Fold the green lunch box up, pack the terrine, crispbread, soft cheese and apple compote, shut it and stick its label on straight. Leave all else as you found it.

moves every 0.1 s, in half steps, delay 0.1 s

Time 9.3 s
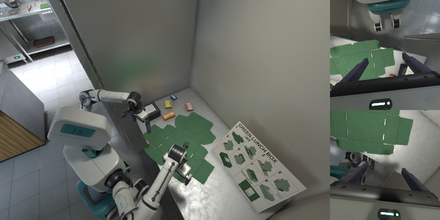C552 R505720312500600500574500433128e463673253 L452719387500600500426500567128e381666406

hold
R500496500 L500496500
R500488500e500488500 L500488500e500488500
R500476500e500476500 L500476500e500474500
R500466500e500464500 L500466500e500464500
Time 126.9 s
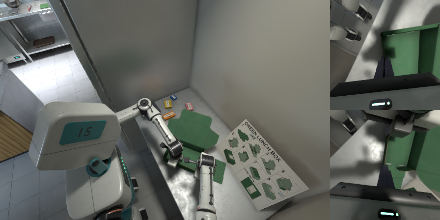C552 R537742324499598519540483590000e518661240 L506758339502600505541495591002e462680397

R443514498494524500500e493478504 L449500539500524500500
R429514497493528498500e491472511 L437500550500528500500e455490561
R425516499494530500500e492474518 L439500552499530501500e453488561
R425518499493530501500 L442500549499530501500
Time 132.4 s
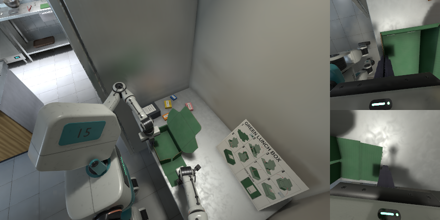C552 R516767309499600503541503409000e519664240 L466758375501600501591499541002e419678432

R492506521501500501500
R491502522
R495502518
R495502518504498502500
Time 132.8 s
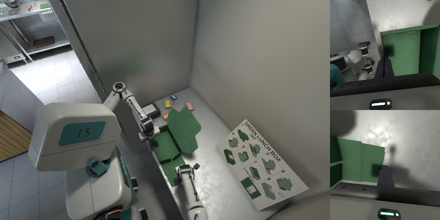C552 R515768311499600502540502409000e519665243 L466758375501600501591499541002e419678432

hold
L501522499499500501500
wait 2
R494496517504498502500
R494488517500498500500
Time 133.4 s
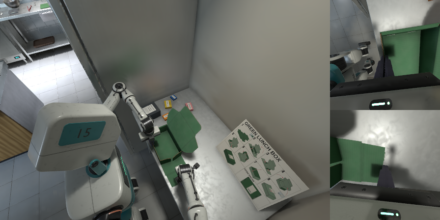C552 R515768311499600502541502409000e520665244 L466758375501600501591499541002e419678432

R492476518497500497500
R492468521494500497500
R489462526493498498500
R486460529493498498500
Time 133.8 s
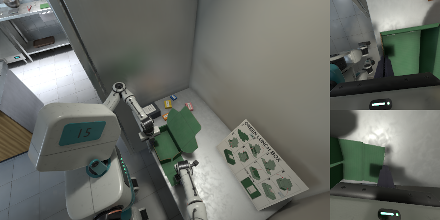C552 R515764312502600496540495409000e519662248 L466758375501600501591499541002e419678432

R485456536494498497500
R482456542494498497500e485470549
R478460547497498500500
R479468545
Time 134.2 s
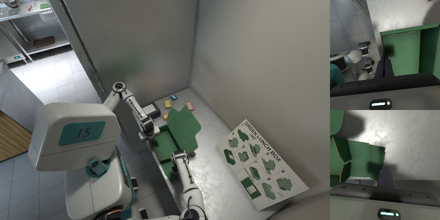C552 R512754317506599488540486409000e516656257 L466758375501600501591499541002e419678432

R488482528
hold
hold
R501502501500500500500
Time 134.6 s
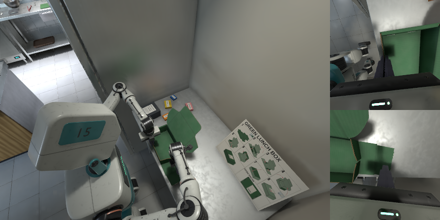C552 R509749323506599488541487410000e515654262 L466758375501600501591499541002e419678432

hold
hold
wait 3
R503504503
hold
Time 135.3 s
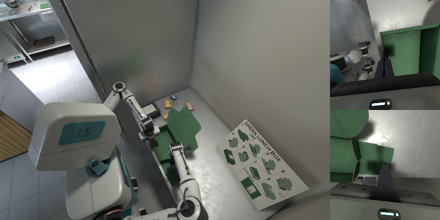C552 R509749323506599488541487410000e515654262 L466758375501600501591499541002e419678432

R503502500
hold
hold
R517516468508500503500
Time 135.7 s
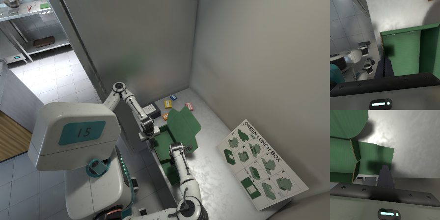C552 R510749322506599488541487410000e515654262 L466758375501600501591499541002e419678432

R531532436514500506500
R534546430517500509500
R526552449515500508500e507534414
R512556475514500506500e505532449
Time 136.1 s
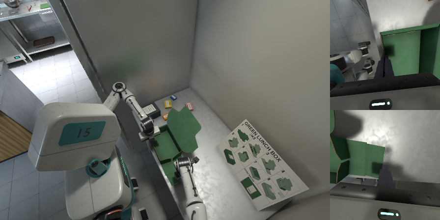C552 R515757310501600499541498409000e518659245 L466758375501600501591499541002e419678432

R503550500511500506500e505530479
R492530521507500504500e506518503
R487506534504500502500e503504521
R487482536
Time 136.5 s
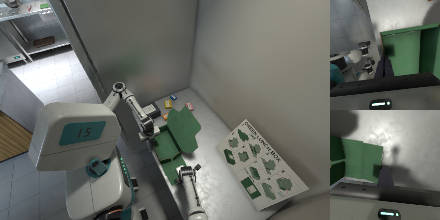C552 R515765311498600506541507409000e519665239 L466758375501600500591499541002e419678432

R487466536500500500500
R483460543499500499500
R480464549499500499500
R480472552
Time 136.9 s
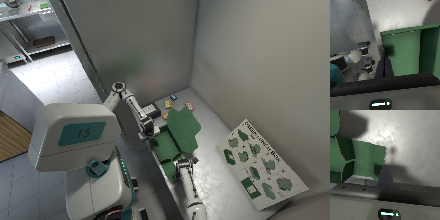C552 R512757317499600504541504409000e518661245 L466758375501600501591499542002e419678432

R483482543
R492486527
R498496510
R501500504
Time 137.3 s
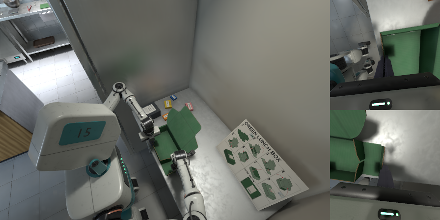C552 R509753324499600504541504409000e518659252 L466758375501600501591499542002e419678432

hold
R500500506501500501500
R494498522510500505500e502502493
R486496541519502509500e503508489
R481502547525502512500e506518486
